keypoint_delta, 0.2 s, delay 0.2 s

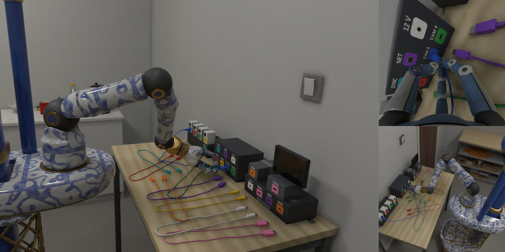R 129 508 1176, 86 49 14, -48 87 -10, 1, tips 0 -8 146, 8 5 148, -8 5 148. Base. Camera 547, 1 27 96, 100 -4 0

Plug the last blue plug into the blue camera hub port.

R503524473503456549514451549t500507498i490494493m510494494 B500500500
